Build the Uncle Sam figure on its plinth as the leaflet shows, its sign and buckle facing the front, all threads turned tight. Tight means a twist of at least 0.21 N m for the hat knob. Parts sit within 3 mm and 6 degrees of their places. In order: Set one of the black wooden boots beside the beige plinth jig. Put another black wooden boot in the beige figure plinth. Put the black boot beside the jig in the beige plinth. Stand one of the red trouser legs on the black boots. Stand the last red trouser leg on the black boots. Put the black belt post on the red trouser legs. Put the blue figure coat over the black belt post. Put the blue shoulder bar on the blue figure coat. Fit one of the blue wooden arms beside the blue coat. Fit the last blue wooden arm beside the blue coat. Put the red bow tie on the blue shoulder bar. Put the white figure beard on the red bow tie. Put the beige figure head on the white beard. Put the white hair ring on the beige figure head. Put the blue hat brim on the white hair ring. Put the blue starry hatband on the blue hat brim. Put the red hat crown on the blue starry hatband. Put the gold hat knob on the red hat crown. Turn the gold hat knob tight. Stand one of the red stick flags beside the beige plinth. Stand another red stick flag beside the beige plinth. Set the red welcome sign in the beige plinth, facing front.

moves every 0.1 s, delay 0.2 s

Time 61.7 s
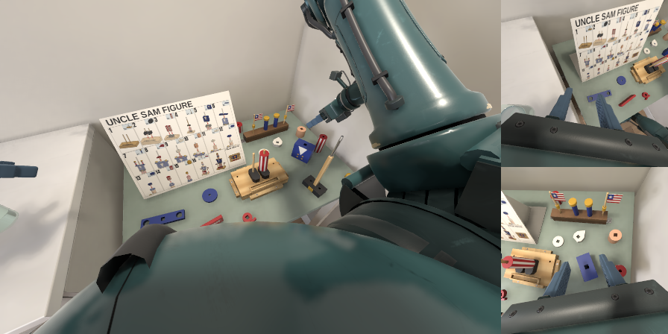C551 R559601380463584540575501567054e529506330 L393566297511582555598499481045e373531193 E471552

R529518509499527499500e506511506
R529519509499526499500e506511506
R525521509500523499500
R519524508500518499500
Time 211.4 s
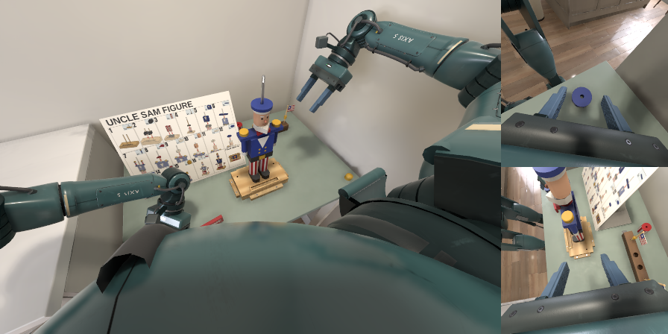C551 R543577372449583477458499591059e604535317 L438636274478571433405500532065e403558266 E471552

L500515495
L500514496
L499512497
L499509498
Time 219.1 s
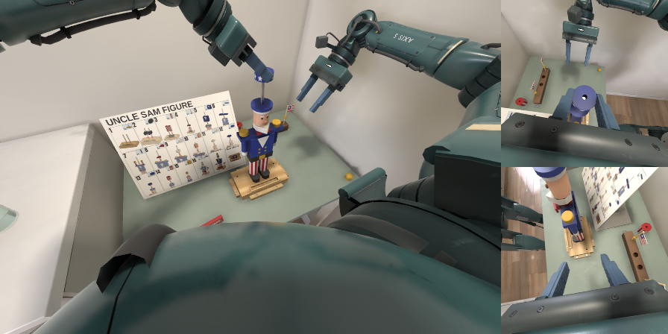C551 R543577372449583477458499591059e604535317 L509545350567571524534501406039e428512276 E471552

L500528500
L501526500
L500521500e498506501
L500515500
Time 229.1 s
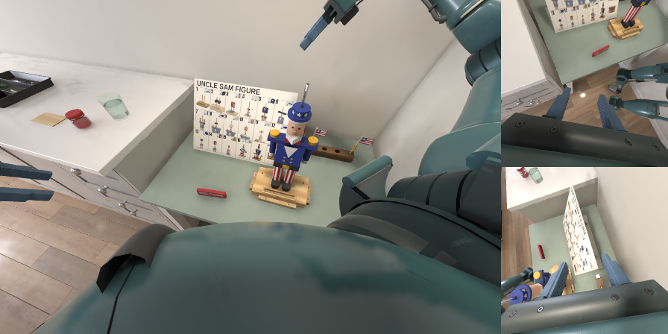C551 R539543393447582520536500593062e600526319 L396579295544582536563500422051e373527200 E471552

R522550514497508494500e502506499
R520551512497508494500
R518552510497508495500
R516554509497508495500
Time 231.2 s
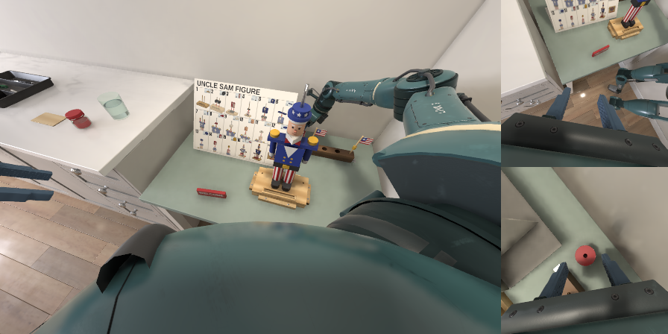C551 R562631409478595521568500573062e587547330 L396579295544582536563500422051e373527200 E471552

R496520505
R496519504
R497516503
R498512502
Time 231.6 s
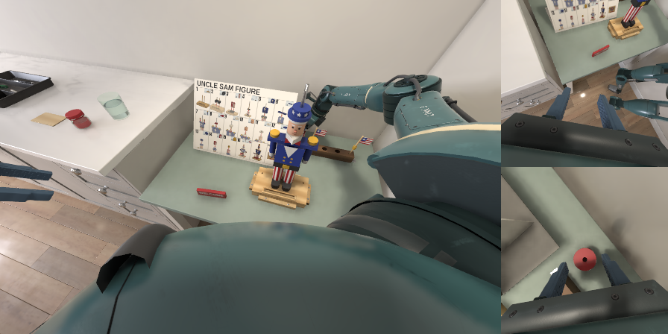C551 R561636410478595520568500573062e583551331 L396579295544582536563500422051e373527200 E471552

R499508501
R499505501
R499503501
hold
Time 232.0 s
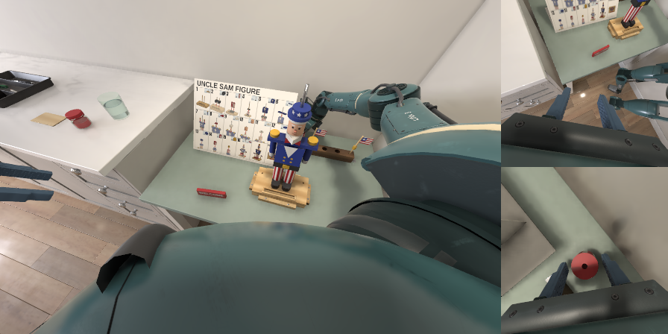C551 R561642411478595520568500573062e579555332 L396579295544582536563500422051e373527200 E471552

hold
R500500500500500500460
R500500500500500500460
R500500500500500500460
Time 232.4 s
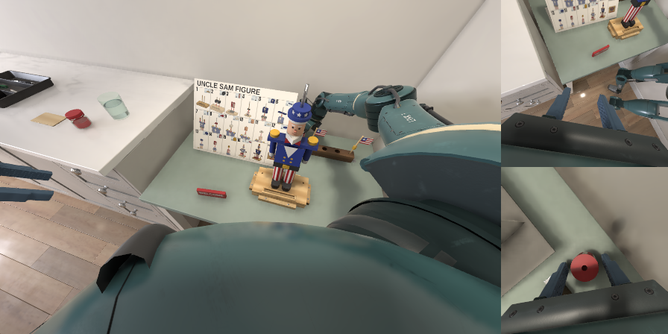C551 R560642411478595521568500573062e578556333 L396579295544582536563500422051e373527200 E471552

R500500500500500500460
R500500500500500500460
R500500500500500500490
R500500500500500500490
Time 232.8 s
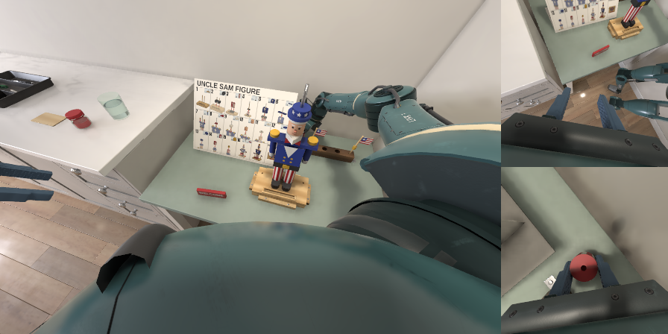C551 R560642411478595521568500573041e578556333 L396579295544582536563500422051e373527200 E471552

R500500500500500500490
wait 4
R500491499
R500480498
R500467495500499500500
R498459490500496500500
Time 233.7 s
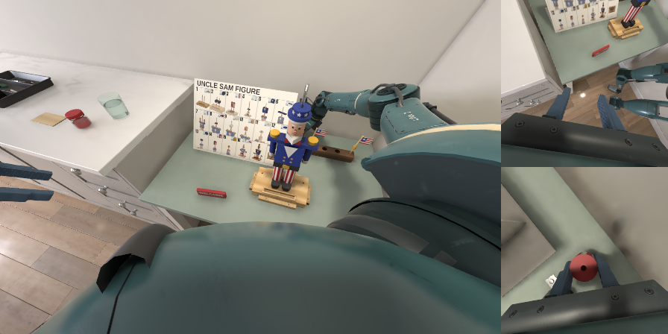C551 R560640411478595521568500573041e579555332 L396579295544582536563500422051e373527200 E471552

R496451486500493501500
R495448483500490501500
R494446481500489500500
R493447480499488500500
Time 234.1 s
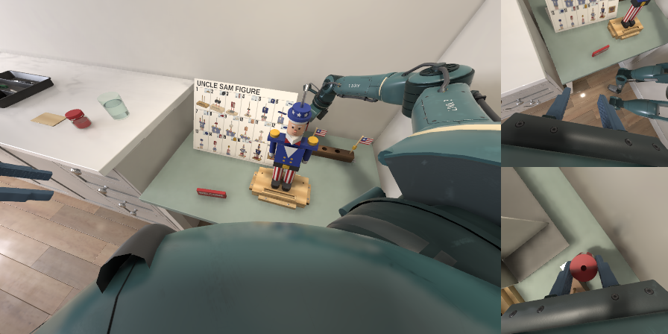C551 R559622406476595520563500578041e590544329 L396579295544582536563500422051e373527200 E471552

R492448480499487500500
R492449480499486500500
R491450479500485500500
R490450478500484500500e508490492
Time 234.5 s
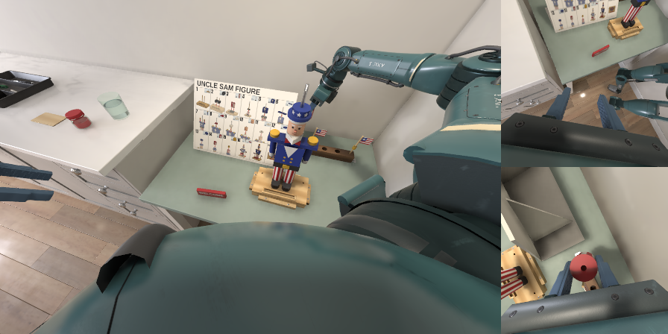C551 R557600398473595515548499588041e599537322 L396579295544582536563500422051e373527200 E471552

R489452478499483500500e504489495
R488453477499483500500e503491496
R488455476499482500500e502491496
R488456475500481501500
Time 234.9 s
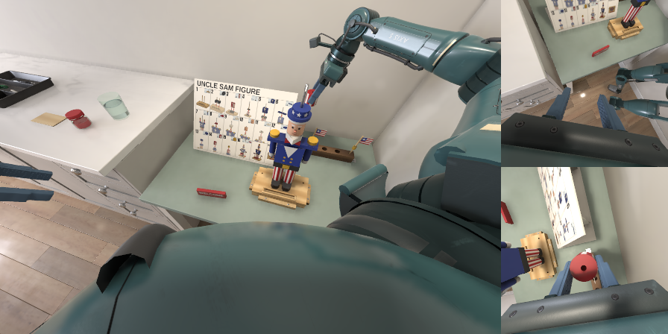C551 R553579389471595509527499596041e604533318 L396579295544582536563500422051e373527200 E471552

R488457474500481501500
R488459473499480500500
R488462472499479500500
R488464470500478500500
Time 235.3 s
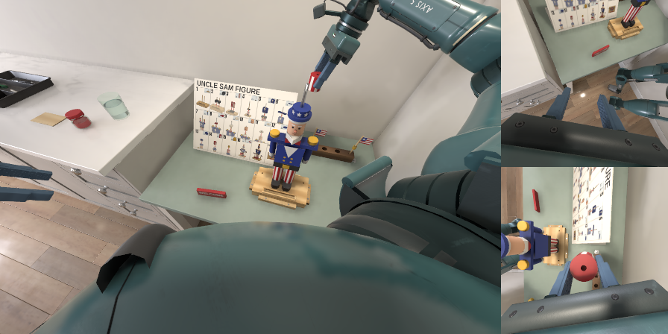C551 R548561378469595501500499600041e604530316 L396578295544582536563500422051e373527200 E471552

R490467468500478500500
R490469466500477500500
R491473464499477500500
R492477463499478500500
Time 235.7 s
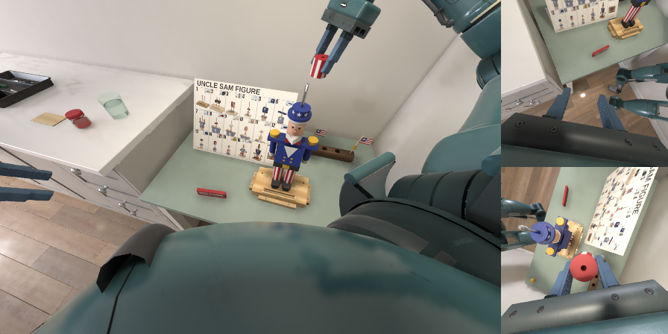C551 R544546365471595492469499595041e603526317 L396578295544582536563500422051e373527200 E471552

R492482461500480500500
R491488462500484500500
R490495472499491500500
R490500484499497500500
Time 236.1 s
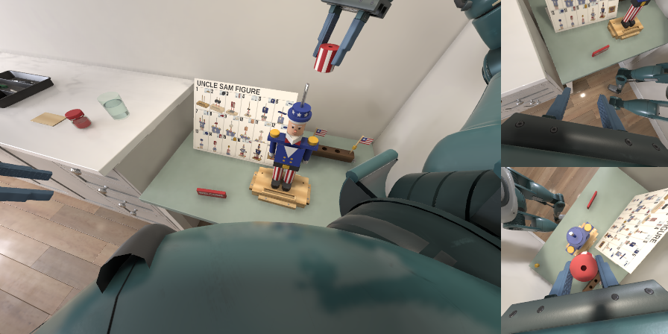C551 R540537349475595484441498581041e603524317 L396578295544582536563500422051e373527200 E471552

R493502492
R496501496
R498500498
hold
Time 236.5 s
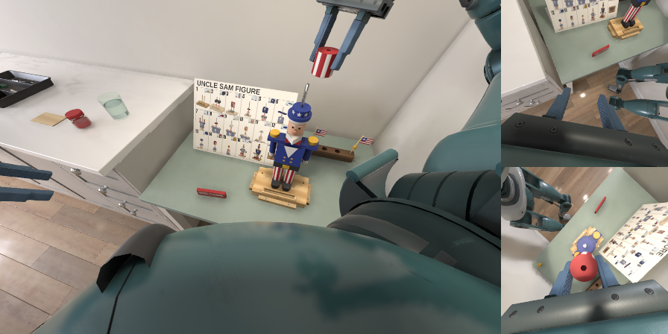C551 R537537342476595482437499578041e603524316 L396578295544582536563500422051e373527200 E471552

hold
hold
R493501496e499496500
R486502493e497493501
R483503491
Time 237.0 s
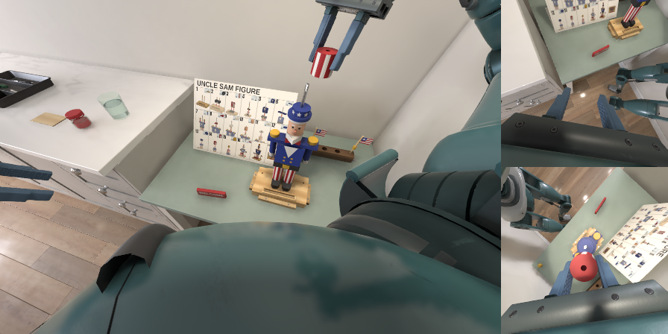C551 R536537342476595482438499578041e603524316 L396578295544582536563500422051e373527200 E471552

R485505492
R492507495500500499500
R497508499
R500508500
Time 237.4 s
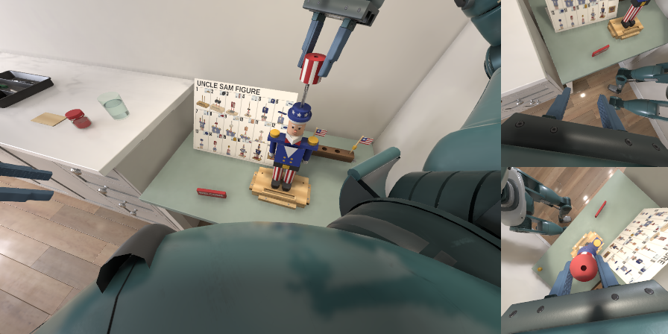C551 R530539339476595482438499578041e602522317 L396579295544582536563500422051e373527200 E471552

R500507500
R500505500
hold
hold
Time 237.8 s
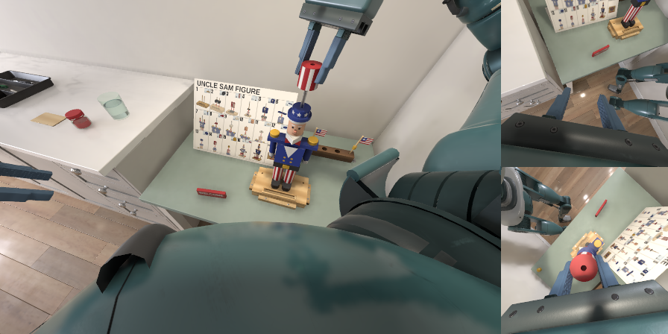C551 R530542338477596482438500578041e602523317 L396579295544582536563500422051e373527200 E471552

hold
R500509500
R500518500
R501523500500500501500
R501523499
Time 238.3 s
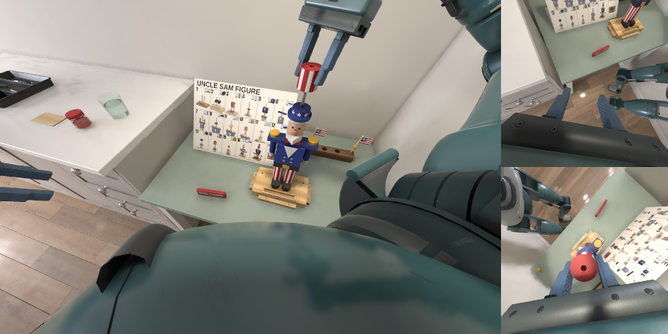C551 R530544339477596482438500578041e603524317 L396579295544582536563500422051e373527200 E471552

R500518499
R500513500
R500506500
hold
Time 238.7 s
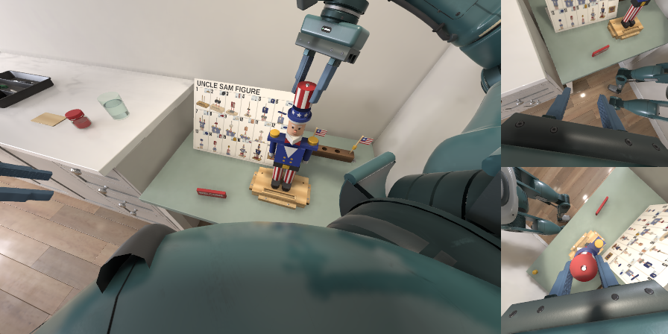C551 R530553338476595482438499578041e605528315 L396578295544582536563500422051e373527200 E471552

hold
hold
R500500500500500500512
hold
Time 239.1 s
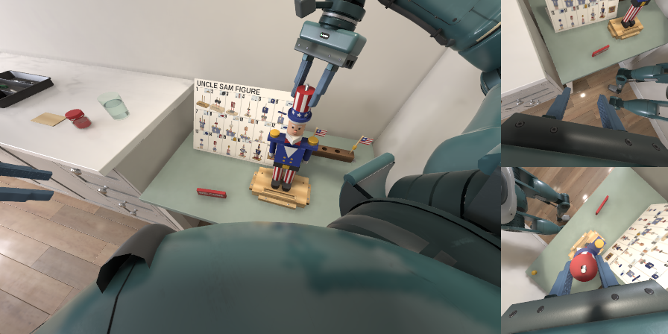C551 R530554338476595482438499578041e605528315 L396579295544582536563500422051e373527200 E471552

hold
hold
R501496501
R503488503
R505480504
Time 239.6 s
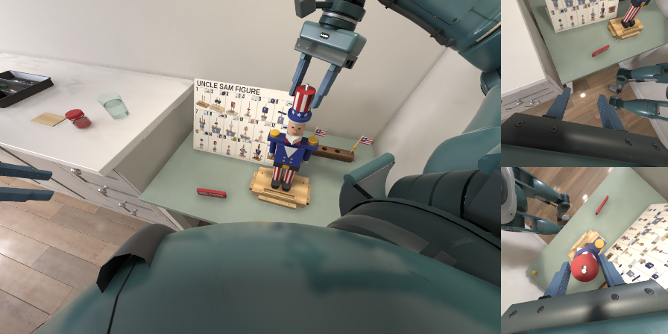C551 R530554338476595482438499578053e605528315 L396579295544582536563500422051e373527200 E471552

R505475504
R502471506499500502500
R495467511495500507500
R487469517491499511500e486486510
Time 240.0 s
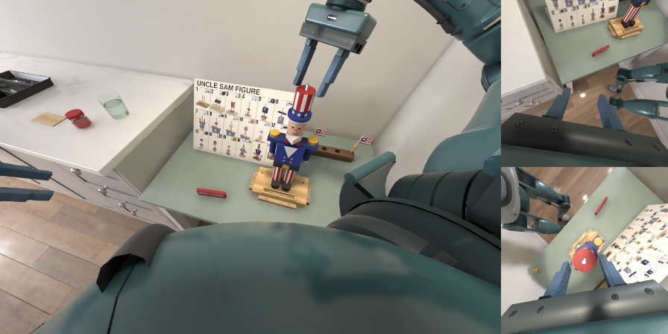C551 R532547340476595482438499578053e604527316 L396579295544582536563500422051e373527200 E471552

R480478524488499514500
R479490526489500513500
R484499522493501509500
R490503515497500505500
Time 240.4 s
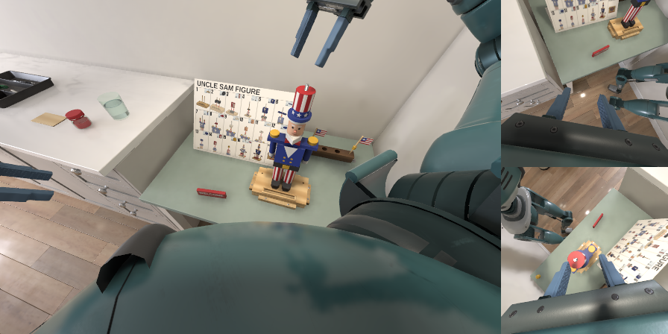C551 R527535346464589471437499578053e599522320 L396579295544582536563500422051e373527200 E471552

hold
hold
R500500500
hold
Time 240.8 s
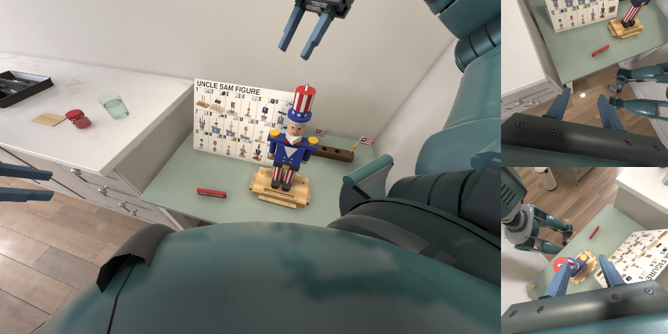C551 R522535353456583465437499578053e594521323 L396579295544582536563500422051e373527200 E471552

B501501498
B502504493
B503509485
B505514475
B507518467
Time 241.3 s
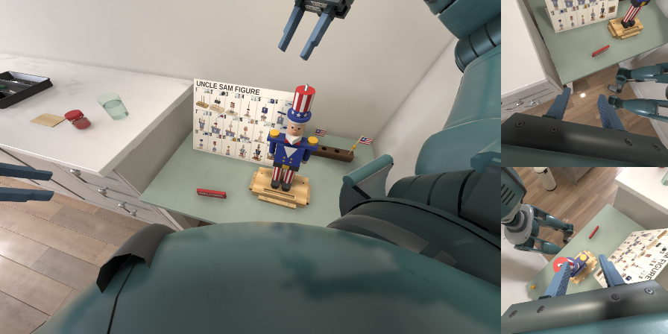C551 R522535353456583465437499578053e594521323 L396579295544582536563500422051e373527200 E471552

B509522459
B511526452
B512530445
B513533440
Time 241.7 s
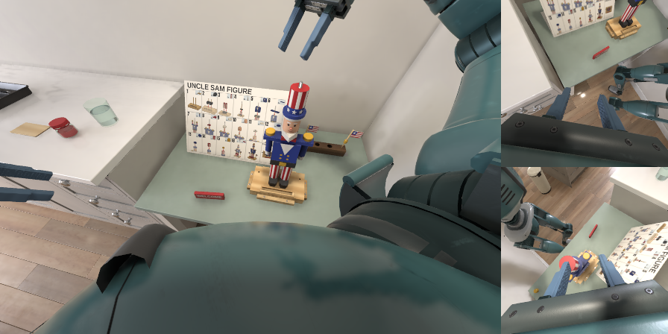C551 R522535353456583465437499578053e594522323 L396579295544582536563500422051e373527200 E471552

B515535436
B516537433
B516537431
B516538430
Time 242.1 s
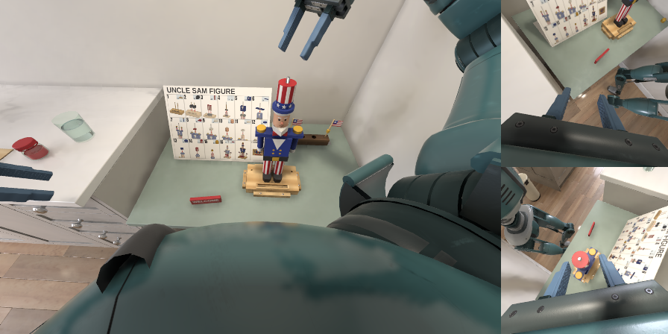C551 R522535353456583465437499578053e594522323 L396579295544582536563500422051e373527201 E471552

B517538430
B516537431
B515535434
B514533438
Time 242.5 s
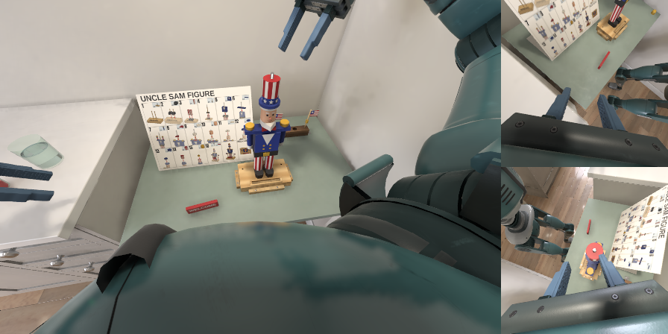C551 R522535353456583465437499578053e594522323 L396579295544582536563500422051e373527201 E471552

B513531443
B512528449
B510524456
B508520463
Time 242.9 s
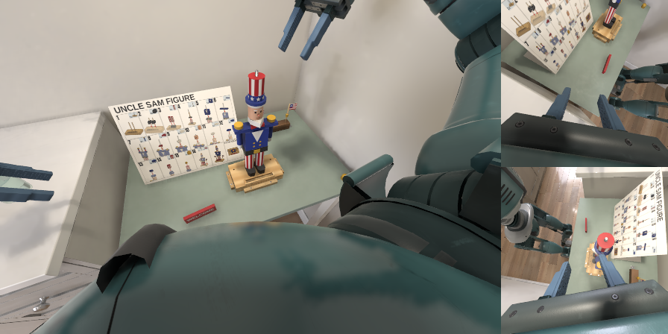C551 R522535353456583465437499578053e594522323 L396579295544582536563500422051e373527200 E471552

B506516471
B504511479
B502506489
hold
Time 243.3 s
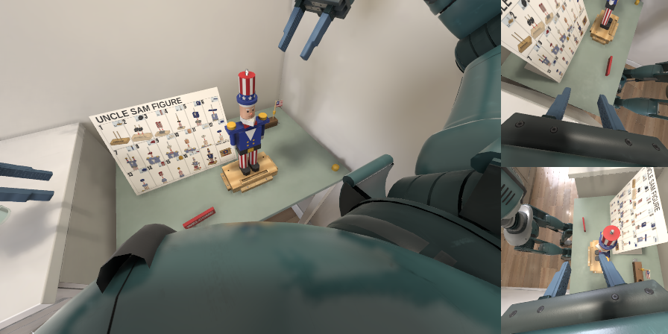C551 R522535353456583465437499578053e594522323 L396579295544582536563500422051e373527200 E471552

hold
hold
hold
R503506506500501500500
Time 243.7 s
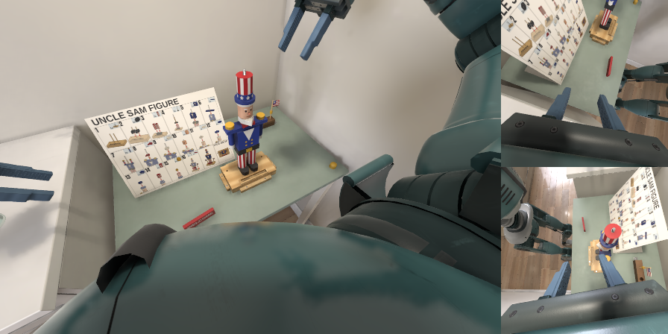C551 R522535353456583465437499578053e594522323 L396579295544582536563500422051e373527200 E471552

R506512513500504500500
R508518519500512500500
R509521521500520499495
R510523522500525499500
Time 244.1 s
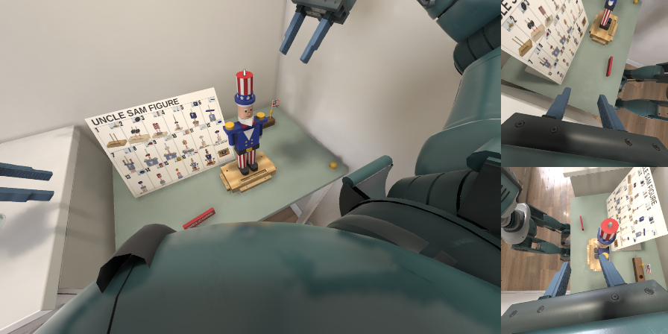C551 R524538356454583467440499580053e595522323 L396579295544582536563500422051e373527200 E471552

R511524522501527499500
R512525521501528499500
R513525520500528499500
R514524519500528499500
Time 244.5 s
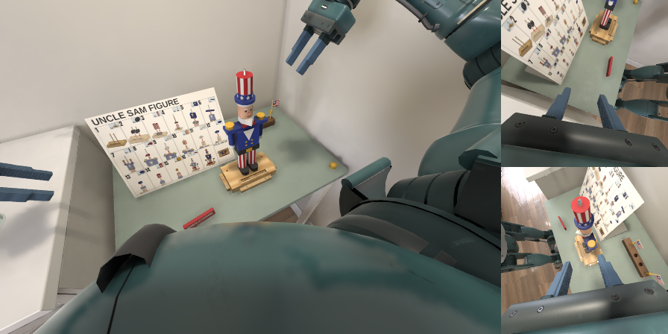C551 R528548366447584486473499596048e601527319 L396579295544582536563500422051e373527200 E471552

R514524518500529499500
R514525516500529499500
R515525514500529499500
R516525513499529499500
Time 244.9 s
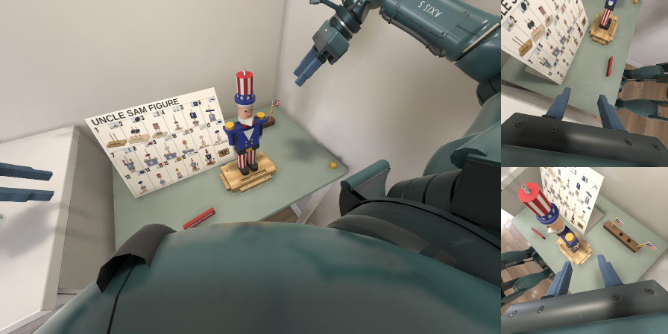C551 R533558374447584508514500599048e607533313 L396579295544582536563500422051e373527200 E471552

R516525512499529499500
R517525511499529499500
R517525509499530499500
R518524508499530499500
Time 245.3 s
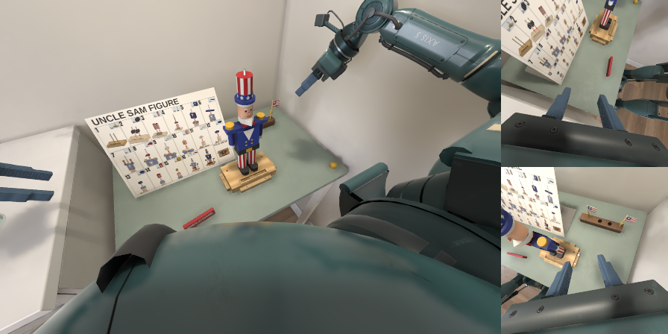C551 R540569379455585528553500585048e612537308 L396579295544582536563500422051e373527200 E471552

R518524507499530499500
R519525505499529499500
R519525504499529499500
R519525502499530499500
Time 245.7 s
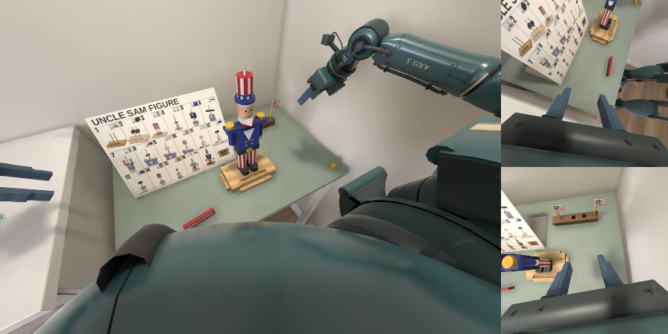C551 R547579382472586543583500555048e614539305 L396579295544582536563500422051e373527200 E471552

R519525501499530500500
R519525499499530500500
R520524498499530500500
R520524497499529500500
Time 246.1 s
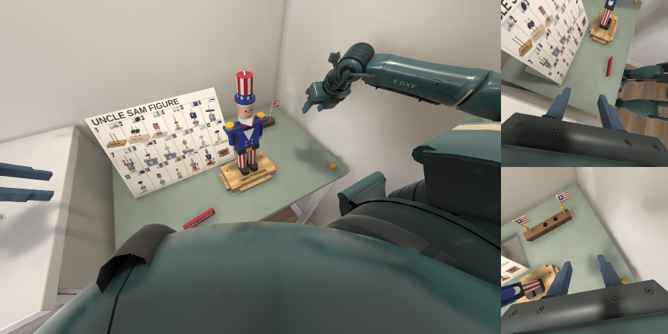C551 R555590383492587549599500516048e615539304 L396579295544582536563500422051e373527200 E471552

R520524495498529500500
R520525494498530500500
R520524492499530500500
R519524491499529500500e493498509 Le501500500
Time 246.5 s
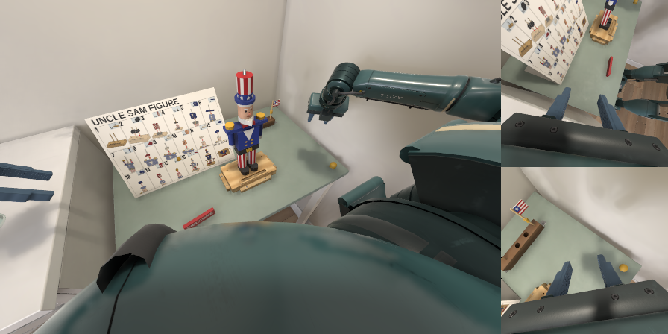C551 R564600382512588546597500474048e613540307 L396579295544582536563500422051e373527200 E471552

R519524489499529501500e493497509
R519523489500529501500
R519525486499529500500
R519525486499529501500
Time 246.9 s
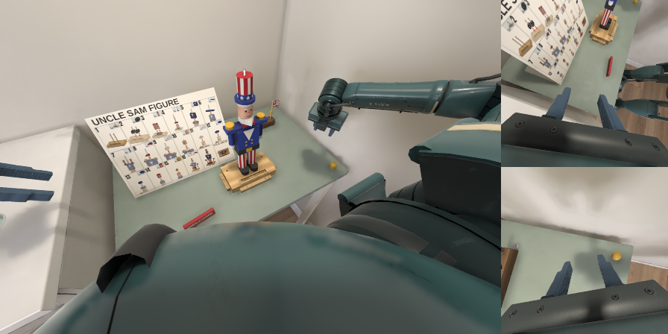C551 R572610378529589536577501437048e610539310 L396579295544582536563500422051e373527200 E471552

R518524485499529501500
R518524484500528501500
R517524483500527501500
R517525483500524501500
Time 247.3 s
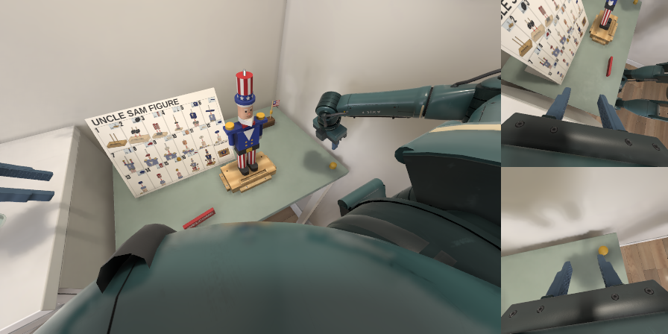C551 R579621372540589520545500411048e608540313 L396579295544582536563500422051e373527200 E471552

R515525485500520501500
R511524490500512500500
R507519496
R503511499
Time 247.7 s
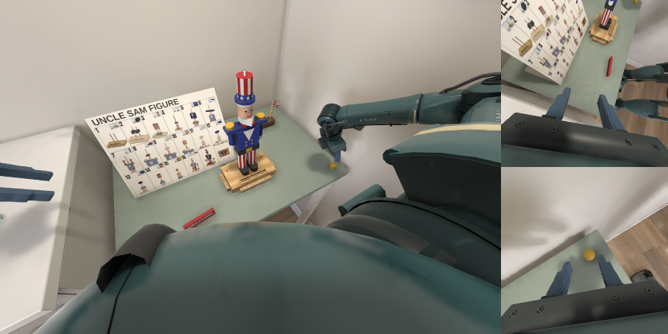C551 R586631366543590507514501401048e607542315 L396579295544582536563500422051e373527200 E471552

hold
R500500500
hold
R501501500
R502507499
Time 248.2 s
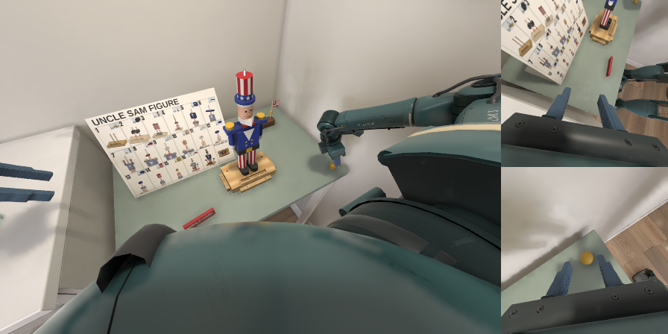C551 R588635365544590506513501401048e605543316 L396579295544582536563500422051e373527200 E471552

R505513498499500501500
R505516499
R505516500
R503513500
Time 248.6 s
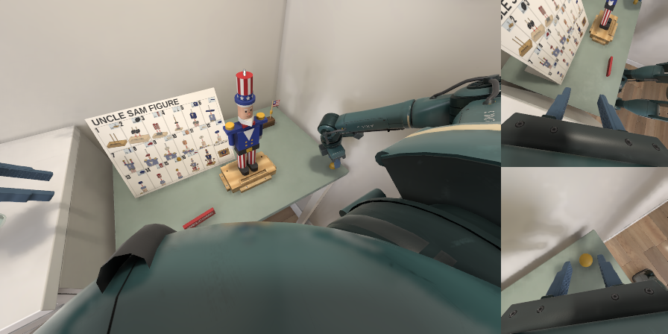C551 R589639365543590505513500401048e605544316 L396579295544582536563500422051e373527200 E471552

R502510500
R502507500
R502505500
hold
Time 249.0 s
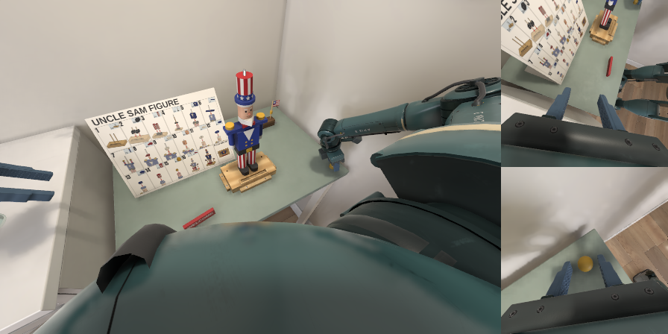C551 R590644365543590505513500401048e603545318 L396579295544582536563500422051e373527200 E471552

hold
R500500500500499500460
R500500500500499500460
R500500500500500500460
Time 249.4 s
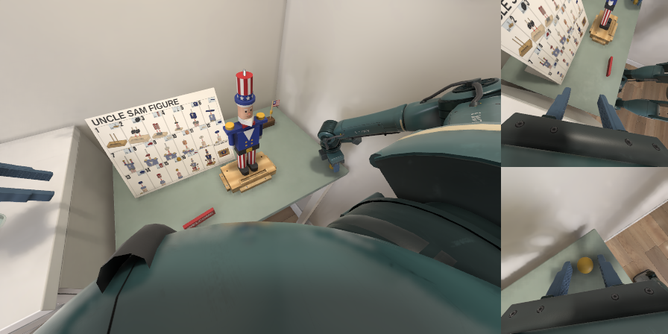C551 R590645365543590505513500401048e603546318 L396579295544582536563500422051e373527200 E471552

R500500500500501500464
hold
hold
hold
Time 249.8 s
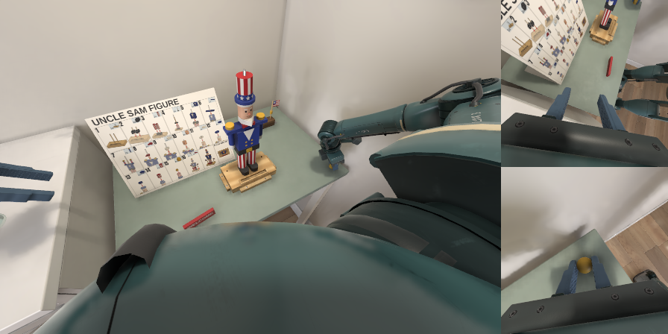C551 R590645365543590505513500401027e603546318 L396579295544582536563500422051e373527200 E471552

hold
R500491500
R497483499500499500500
R486481496500496500500
R472485492500492500500
R459491487500490499500
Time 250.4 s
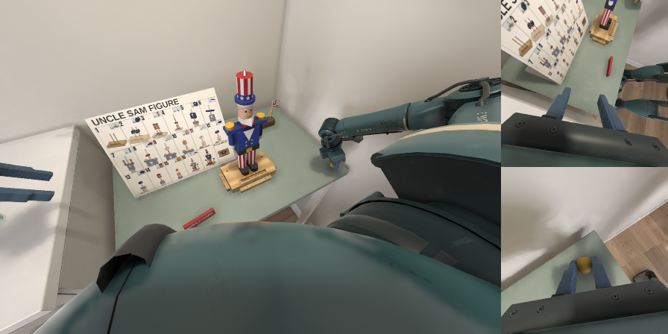C551 R590642365543590506513500401026e605545317 L396579295544582536563500422051e373527200 E471552

R452496484500490500500
R452500484500491500500
R458504486500492500500e480502518
R472510490500495500500
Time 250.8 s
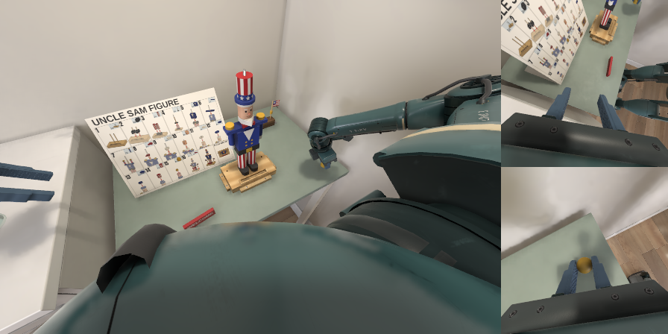C551 R575637360542590511526500403026e603545318 L396579295544582536563500422051e373527200 E471552

R486513496
R496511498
hold
hold
